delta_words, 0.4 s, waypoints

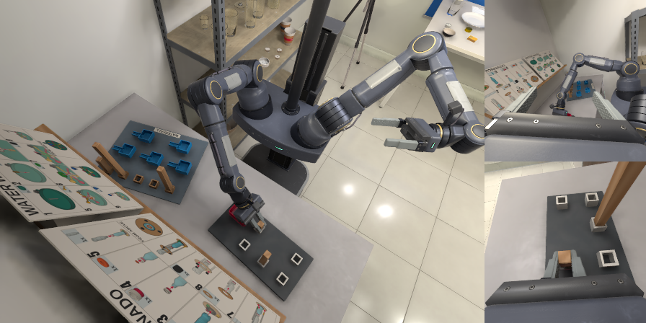R 108 962 292, 50 75 -44, -66 0 -75, 20. L 412 547 435, -99 7 13, 14 39 91, 110. Base. Camera 1021, 3 86 51, 100 -4 0

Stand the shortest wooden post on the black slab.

R right 1 down 2 away 1 tipaway 1 open 18 L near 2 B501500500
